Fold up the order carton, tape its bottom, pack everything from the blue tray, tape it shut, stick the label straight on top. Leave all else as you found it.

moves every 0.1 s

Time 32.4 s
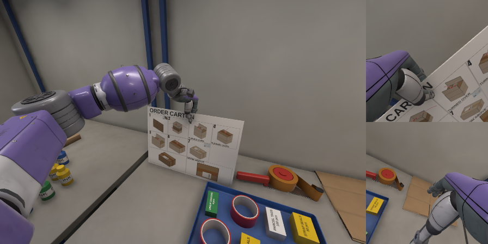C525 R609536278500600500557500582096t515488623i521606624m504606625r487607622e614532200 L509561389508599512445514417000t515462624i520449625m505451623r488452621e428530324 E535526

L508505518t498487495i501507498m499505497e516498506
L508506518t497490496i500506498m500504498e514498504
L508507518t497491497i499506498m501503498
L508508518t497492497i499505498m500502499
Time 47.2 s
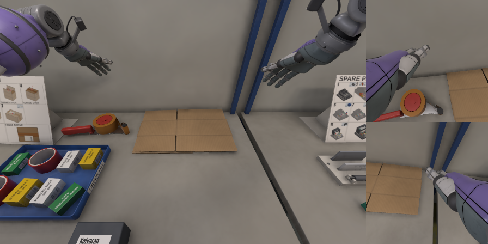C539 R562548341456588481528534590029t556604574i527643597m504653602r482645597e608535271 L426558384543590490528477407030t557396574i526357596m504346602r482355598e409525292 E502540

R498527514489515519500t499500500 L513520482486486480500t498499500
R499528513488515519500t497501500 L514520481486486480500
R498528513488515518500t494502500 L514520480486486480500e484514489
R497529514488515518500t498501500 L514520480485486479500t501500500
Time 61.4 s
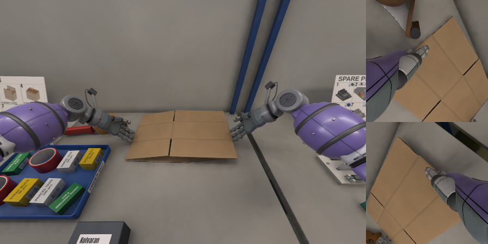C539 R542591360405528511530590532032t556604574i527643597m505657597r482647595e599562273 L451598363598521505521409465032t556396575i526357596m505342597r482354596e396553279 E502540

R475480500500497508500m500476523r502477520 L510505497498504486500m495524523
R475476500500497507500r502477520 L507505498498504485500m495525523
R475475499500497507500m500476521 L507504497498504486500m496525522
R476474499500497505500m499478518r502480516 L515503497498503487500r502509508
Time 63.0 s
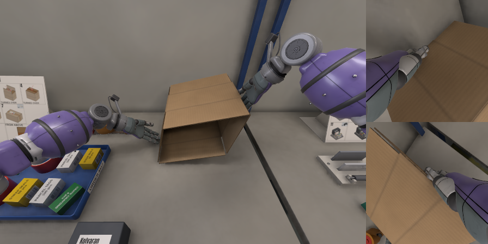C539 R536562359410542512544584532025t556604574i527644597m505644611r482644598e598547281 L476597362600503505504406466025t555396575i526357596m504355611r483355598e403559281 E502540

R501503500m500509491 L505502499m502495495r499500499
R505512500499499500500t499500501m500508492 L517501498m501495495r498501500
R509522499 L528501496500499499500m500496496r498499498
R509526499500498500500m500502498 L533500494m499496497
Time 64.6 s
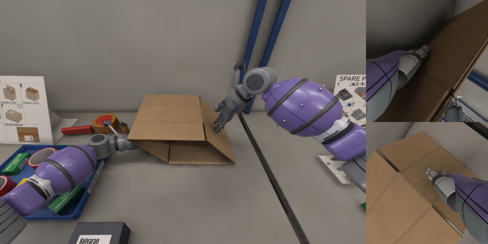C539 R519581359410543510544584532030t555604574i527644597m504654601r482644598e590556283 L477598356590458510466418454030t556396575i527356596m503347600r483356599e407579269 E502540

Rm500496505r500500499 Li501502502m499497497
Lm499497497r499497496
Li501501501m499498498
Rr500501500 Lm500499499
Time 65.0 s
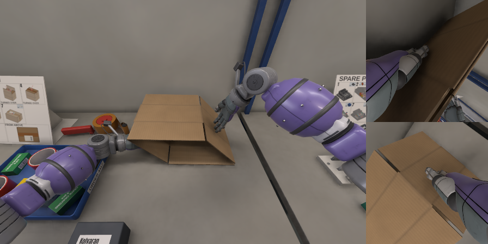C539 R519581359410543510544584532030t555604574i527644597m504654601r482644597e590556283 L477598356590458510466418454031t556396575i527355596m503346600r483356598e407579269 E502540

Rm500496504 Li500502502r499498497
Lr499498498
Rm500496504 Li500503503m500499500r498498498
Lr498498498
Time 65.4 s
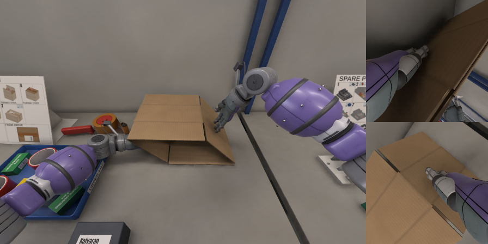C539 R519581359410543510544584532030t555604574i527644597m504654601r482645598e590556283 L477598356590458510466417455030t556396575i527356596m504346601r483356598e407579269 E502540

Rm500496505 Lm500501502r498497497
Li500502503m500501501r498497496
Rm500495505 Lm501500500r498496495
Lr497496495
Li500502502
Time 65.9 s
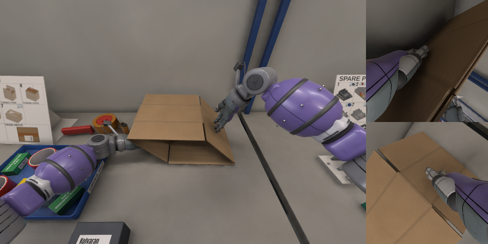C539 R519581359410543510544584532029t555604574i527644597m504653602r482645598e590556283 L477598356590458510467417455030t556396575i527356597m504346601r483356599e407579269 E502540

Lm500501501r497495495
Rm500495505
Li499502502
Rm500495506 Lr497495493
Rm500496505
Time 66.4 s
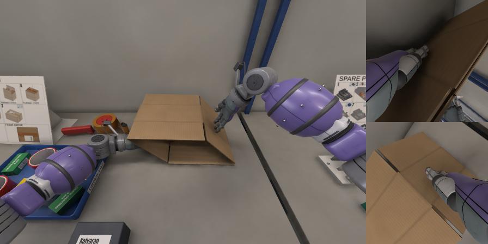C539 R519581359410543510544584532029t555604574i527644597m504653602r482645598e590556283 L477598356590458510467417455030t556396575i527356596m504346601r483356600e407579269 E502540

Rm500495506
Rm500495505 Lr497494492
Li499502503
Lm501502502r497494491
hold
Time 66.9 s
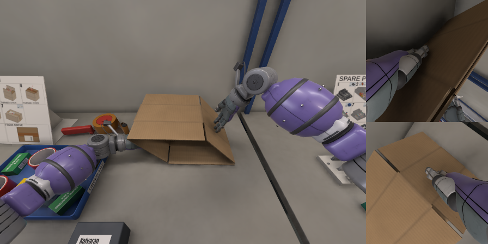C539 R519581359410543510544584532029t555604574i527644597m504653602r482645598e590556283 L477598356590458510466417455030t556396575i527356597m504346601r483356599e407579269 E502540

Lr496494491
Li499503503
Lr496493490
Li499502502r496493489
hold
Li499502501r497493489
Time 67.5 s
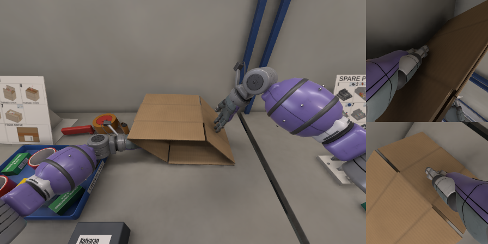C539 R519581359411543510544584532029t555604574i527644597m504653602r482645598e590556283 L477598356590458510467418454030t556396575i527357597m504347602r482356599e407579269 E502540

Lr497493488
Lr497493488
Li499501501r496492486
Li499500501r496492485
hold
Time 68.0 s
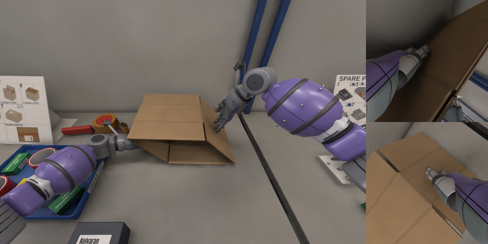C539 R519581359410543510544584532029t555604574i527644597m504653602r482645598e590556283 L477598356590458510466418454030t556396575i526356596m504346601r482355598e407579269 E502540

Li500502502r496492485
Rm501496505 Li500503504r496492487
Lm500503504r497493489
Li499503504r497492490
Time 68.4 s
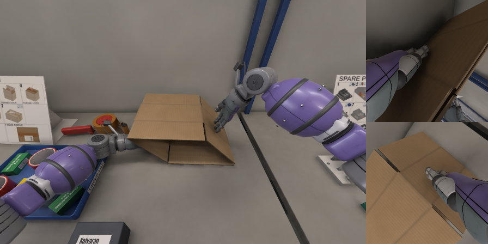C539 R519581359410543510544584532030t555604574i527644597m505654602r482645598e590556283 L477598356590458510466418454031t556396575i527356596m505346601r482357595e407579269 E502540

hold
R500499500 L502501500499501502500
R509493500m500495505 L511500501498501511500r497492491
R518488500 L519498502498502520500m500503503
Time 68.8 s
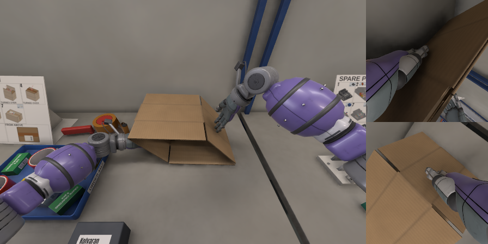C539 R520580359410543510544584532029t555604574i527644597m505652604r482645598e591555283 L479597357593464510471415456029t556396575i526357598m504347603r483356595e405577270 E502540

R527486501m499497503 L522497503497502524500
R532487501m499499501 L520498504495502523500i500501501
R536490500m500503498 L514500506494502518500r496493492
R540493500m500504496 L507500506494502513500i501500499m500499499r495493492
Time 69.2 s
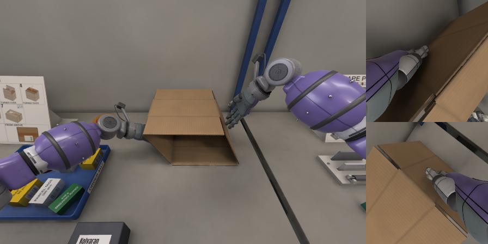C539 R533574359410542510543584532028t555604574i527644597m504650606r482645598e597552279 L487597358600494508498408461028t556396575i526359599m504349604r482354595e403563279 E502540

R543499499501499500500 L500496504497501508500i501498498m500498498
R544504498504499501500m500501498 L496488501501501504500m500498498
R548507497509498502500 L495473499507500502500i500499499r498496494
R553510494513497503500 L496458497513499502500r502504505e482480493
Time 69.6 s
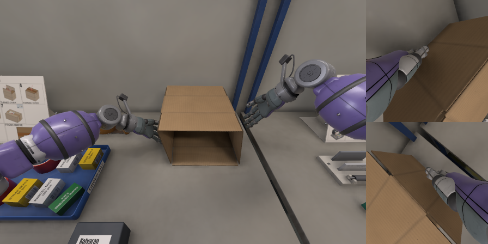C539 R553575358409540511541582538029t555604574i527644597m504653602r482645598e605552271 L487592359600502507504409460030t556396575i527357597m504347603r478348587e402558280 E502540

R553514492518497504500 L497453494519499502500r503506509e480478490
R546517491522496505500 L498458492523500502500r503506508
R538519491525495506500 L497467492526500502500r502503505
R527519491526495506500 L497481492527500502500
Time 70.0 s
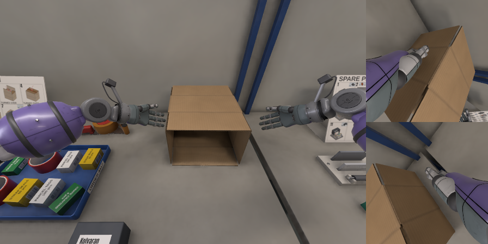C539 R573582354406529516532569565029t555604574i527644597m504653602r482645598e614557255 L485574356600503508508427432030t556396575i527357597m504347602r482354596e393551276 E502540

R516519492526496506500 L497496492528499502500
R505520492527496506500 L497508492528499502500r500500499
R491520493526495506500 L498523492526499502500r500499498
R478520493526495506500 L498537493525499502500
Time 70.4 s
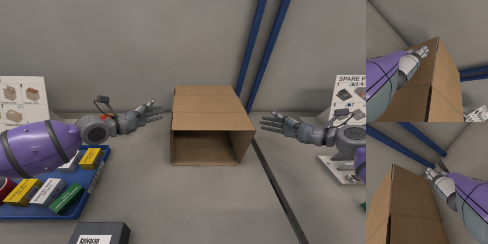C539 R575589351403514518522540589029t555604574i527644597m504653602r482645598e611570245 L484577353599503511511461409030t556396575i527357597m504347602r482356599e391556269 E502540

R464519494524496506500 L498549493522499502500r500499498
R458517495521496505500 L498552494518500501500
R472508497512497503500 L499532496510500500500
R490503499
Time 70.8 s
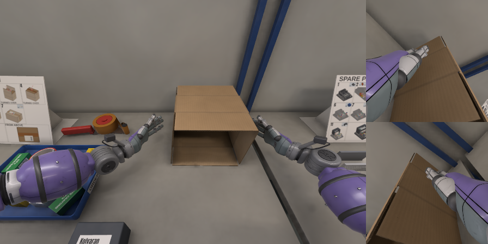C539 R562595349401503516516515598029t555604574i527644597m504653602r482645598e600585243 L484594350599501511511486402030t556396575i527357597m504347602r483358601e395565269 E502540

hold
R500500500500500500500
hold
R499500500 L501500501
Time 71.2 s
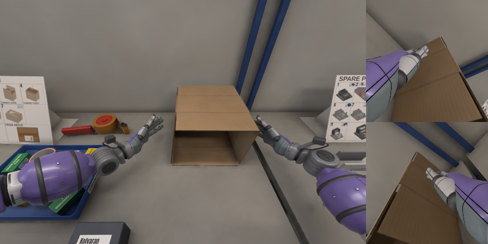C539 R561595349401502516516514598029t555604574i527644597m504653602r482645598e599586243 L484595350599501512512486402030t556396575i527357597m504347602r483358601e395565269 E502540

R493498499e497504498 L511501499
R485496498e494507497 L523503498
R482496498e494507497 L528503497
R483497498e497504497 L525501498r500497497
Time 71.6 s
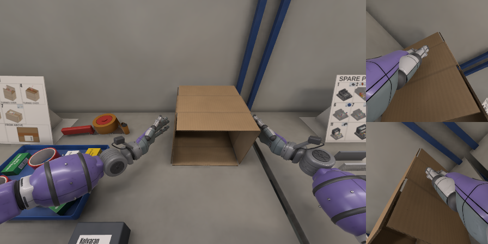C539 R556593348401502516516514598029t555604574i527644597m504653602r482645598e597588242 L492595349599501512512486402030t556396575i527357597m504347602r483358601e399572268 E502540

R485498499 L520501498
R486499500 L515500499r500497496
R490499500 L509500500r500499499
R494500499 Lr499500500
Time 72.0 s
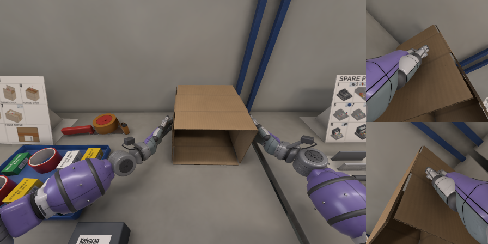C539 R551593348401503517517514598031t555604574i527645595m504656598r482645597e597588242 L497596349599502513513486402031t556396575i527356597m505344598r483353595e405581264 E502540

Ri500498503m500498503r500499501 L504500498r499501500
Lm499504505r499502501
Ri500497503m500497504r500499500 Lr499502502
Ri500499501m500496505 Lm499505506r499501501
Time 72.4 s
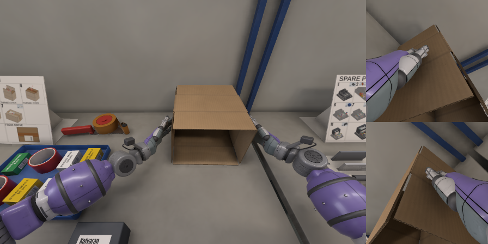C539 R551593348402503517517514597031t555604574i527645596m504656599r482645597e597588241 L497596350599502513513487402031t556396575i527357597m505344599r483354597e405582264 E502540

Ri500498502m500495506 L505498497r499502502
R496489500497498501500i500497503 L506487497497502499500m498505505r498501500e505509493
R494474500494498501500 L504473497493502499500m498505505r498500499e510517487
R491461500488497501500i500498503m501494507r500501500 L500459496488502499500m500505506r500500498
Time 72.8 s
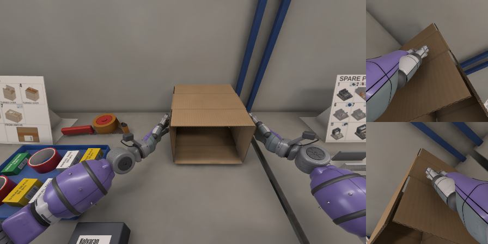C539 R551587348402503518518518597030t555604574i527643597m504656599r482645596e601585242 L497591349599503514514482403030t556396575i526356597m503346600r481356599e408587259 E502540

R488456500483497501500i500498503 L496453496483502500500m501505506r501499497
R482453499479497501500i500498502r500498502 L490451496480502500500r501498496
R477457497478497501500i500499501m501493508r500497503 L484454494478502499500m501506507r501497495
R472461494477497501500 L479458491478502499500i501501501r501497494
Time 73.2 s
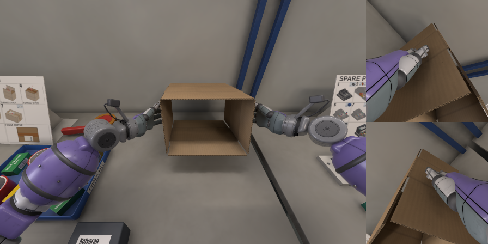C539 R545569348401506515517545588030t555604574i527642598m504655599r482646596e613564248 L491572348599507513515455412031t556396575i526356596m503345600r482356599e405583262 E502540

R468464493477498501500m501492508r500498503 L475462490478502499500m502507507r501496493
R463467492477498500500m501492509 L470465488478503498500r500496492
R459472491478497501500i500500499r500498503 L467470487478503498500i500502502m502508508r500497496
R458477490478497502500i500501499m501492509 L465475488478502498500r500501501
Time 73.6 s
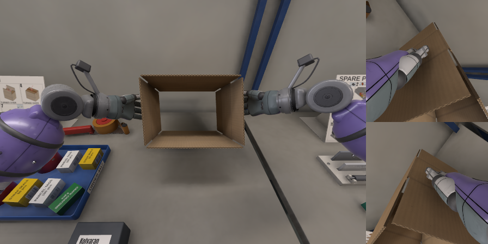C539 R531556345401511512517571568029t555604574i527642598m504655600r482646597e612555260 L477559343599511510515429431031t556396575i527356596m504345600r482352593e395570265 E502540

R457480490477498502500i500501499r501497503 L464478489478501498500r500503504
R456485491477498501500r501495505 L464483490477502498500i500502502r500503504
R456488493477497502500r500496503 L464487491477502498500m501508509
R459494495477497503500r500499501 L467492493477501498500i500502503
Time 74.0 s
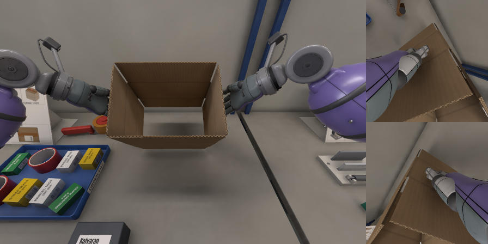C539 R515550342401515507517590541030t555604574i527643597m505654601r483644598e602551275 L461552339599514507516410459031t556396575i527356596m504345600r482355597e389559265 E502540

R463499497478498502500r500499500 L471496496478501498500i499502503
R468504501478498502500 L476502500478501497500m501509510e500485509
R473509504477499503500m500492508 L481507504478501497500m501509510e504488513
R478515507478499503500r499500500 L485513508478501497500m501510510
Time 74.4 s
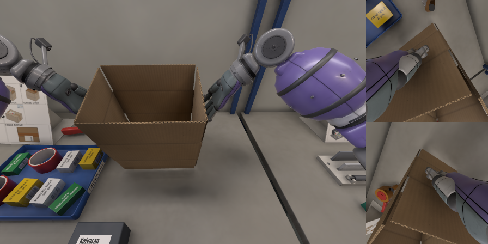C539 R502552342401516502516598509030t555604574i527643597m505655601r483644597e590548286 L448553338599516502516402490031t556396575i527356597m505345600r482355597e389553269 E502540

R483519509479499503500m500491509r499501500 L491517510479500497500m501510511
R488520508484500503500 L496519509484500498500
R492518504491500503500m500490510r500499502 L500518506492500498500
R494512501496500503500m500489511r500497503 L502512503496499498500m500509509
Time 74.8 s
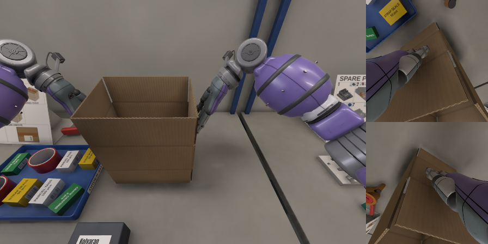C539 R499560345401516497517598487030t555604574i527643597m505655600r482646596e582550290 L445560341599516498516402512030t556396575i527357597m505346601r482355597e393552274 E502540

Lm500508509
Rm499489511 L504500501500499497500i499501501
Rr499498502
Rm499489511r499498503 Lm501510510
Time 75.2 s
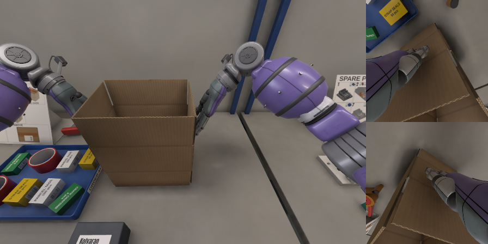C539 R498562345401517497517598486030t555604574i527643597m505654601r482644598e582550290 L445561341599516498516402513031t556396575i527356596m504345600r482355597e394553275 E502540

R500499498r500498503 L499499502m501511511
R508498496r500499502 L491499503m501510510
R515494494501500503500m500490510 L484495502501499497500m500510509
R519486493503500503500m500494506r500501498 L481486500504499498500i500499499
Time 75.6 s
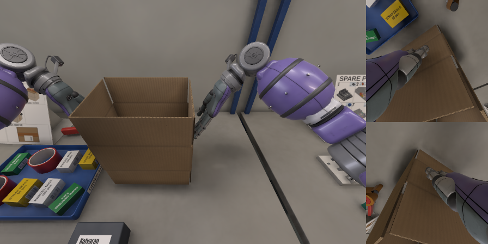C539 R502560344401515497516598487025t555604574i527643597m504645610r482644600e585551288 L441561342599514498514402513026t556396575i526358598m505353609r482355597e393552275 E502540

R521477492506500502500m500502499r500502498 L480476496507499499500i501499499m500500499
R520467491510500501500m500508492r500501498 L480467492509499500500m500494494
R518458489513500501500m500508492 L481459489512500500500m500493494
R516452487515500501500m500505494r500501498 L483453487515500500500
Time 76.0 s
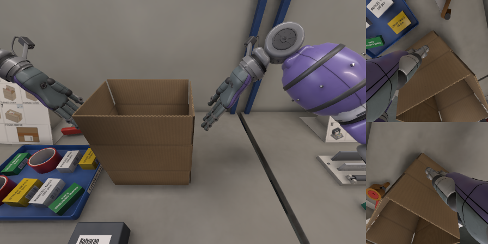C539 R510547340401514500514599501028t555604574i527643597m504651605r482643600e593546284 L433547339599514500514401500028t556396575i527357597m505350605r482355597e389547271 E502540

R515451485516500500500r500503497 L486451485517500500500m500497497
R514449484518500500500m500501499r500503497 L487449484518500500500
R510459487514500500500 L490459486514500500500
R504479494507499500500r500502498 L495479493507500500500
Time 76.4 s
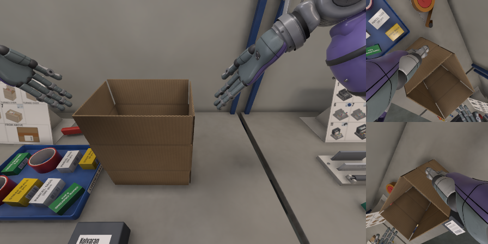C539 R516527334401514503514596524029t555604574i527643597m504653602r482645598e600539280 L427527333599514504514404476029t556396575i527357597m505347602r482355597e384541265 E502540

R501495499
R500501501500500501500
Rr500499500
hold
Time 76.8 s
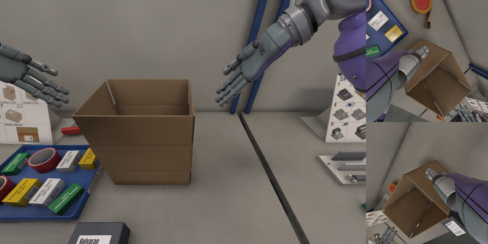C539 R516525333401513503514596526029t555604574i527643597m504653602r482646596e600539280 L427526333599514504514404474029t556396575i527357597m505347602r482355597e383541264 E502540

R500491500r500499501
R500473501
R499459501
R499454500
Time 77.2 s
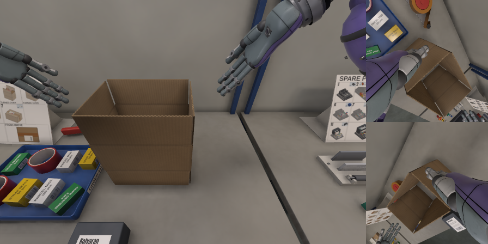C539 R516515333401513503514596526029t555604574i527643597m504653602r482645597e598533283 L427526333599513504514404475029t556396575i527357597m505347602r482355597e383541265 E502540

R500462499
R500481499
R500495500
hold
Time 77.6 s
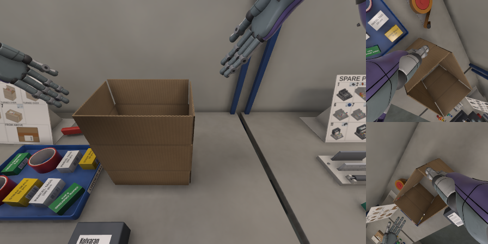C539 R516506333401513503514596525029t555604574i527643597m504653602r482645597e595527285 L427526333599513504514404475029t556396575i527357597m505347602r482355597e383541265 E502540

hold
B500501501
B499506505
B497513511
B496520517
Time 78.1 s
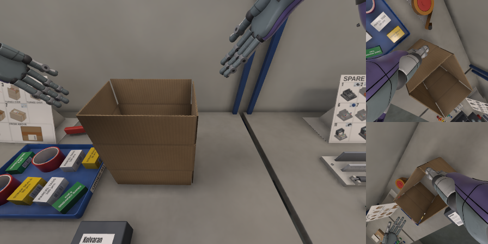C539 R516506333401513503513596525029t555604574i527643597m504653602r482645597e594527285 L427526333599514504514404475029t556396575i527357597m505347602r482355597e383541264 E502540

L496500499 B495526522
B493531525
B493533527
B493533528
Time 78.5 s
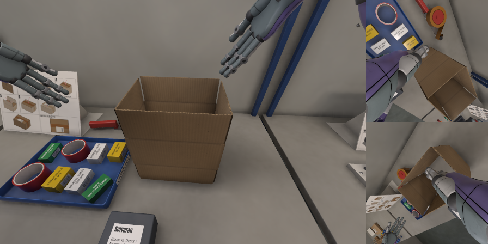C539 R516506333401513503514596526029t555604574i527643597m504653602r482645597e595527285 L427526333599513504514404475029t556396575i527357597m505347602r482355597e383541265 E502540

B493531526
B494529524
B495524520
B496518516
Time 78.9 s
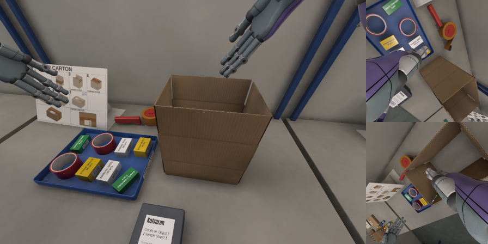C539 R516506333401513503514596526029t555604574i527643597m504653602r482645597e595527285 L427526333599513504514404474029t556396575i527357597m505347602r482355597e384541265 E502540

B498511509
hold
hold
hold
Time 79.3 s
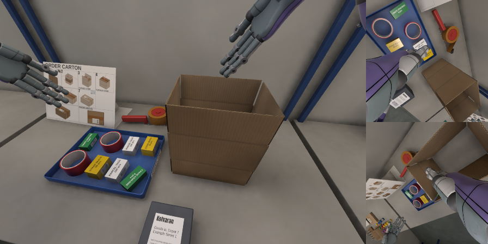C539 R516506333401513503514596526029t555604574i527643597m504653602r482645597e595527285 L427526333599513504514404475029t556396575i527357597m505347602r482355597e384541265 E502540

hold
hold
hold
hold
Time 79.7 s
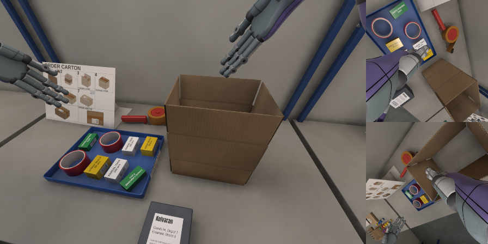C539 R516506333401513503514596526029t555604574i527643597m504653602r482645597e595527285 L427526333599513504514404475029t556396575i527357597m505347602r482355597e384541265 E502540

hold
Rt506497501i499499501
Rt526476511i498496504m500496503r501499501
Rt529443527i496491507m500492504r502497502
Rt504413538i495490507m500482505r504492505
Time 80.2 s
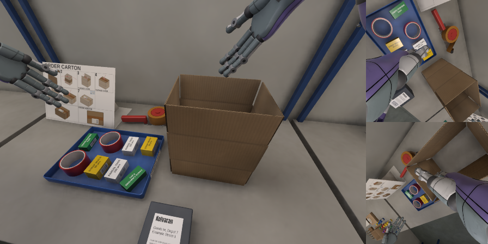C539 R516506333401513503514596526048t579580587i525638602m504648606r483644599e595527285 L427526333599513504514404475029t556396575i527357597m505347602r482355597e384541265 E502540

Rt460400529i496491506m500483503r504491504
Rt435419508i498495503m500491500r503491504
Rt451452493m500496499r501494502
Rt474476489
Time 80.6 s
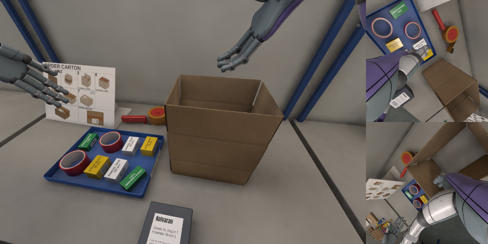C539 R516506333401513503514596526096t525474615i521630607m504632608r487632604e595527285 L427526333599513504514404475029t556396575i527357597m505347602r482355597e383541265 E502540

Rt490490492
L501500500500501500500
R504500502496497508500t498499498 L507495500504508502500e503493507
R508501503490493518500 L516488501510518504500e507484515
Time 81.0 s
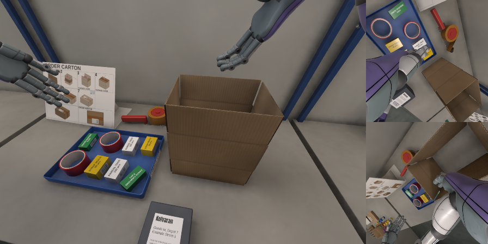C539 R517505333400509501509597524096t516464607i521629607m504631608r487631604e596529285 L428525332599514499514405472029t556396575i527357597m505347602r482355597e384540266 E502540

R510502504487490523500 L522485502513523505500e510479520
R510502505487490524500 L523486502513525505500e511476519
R509503504486493523500 L522489500513525505500e512478518
R508504502485496522500 L521492500513524505500e513481517
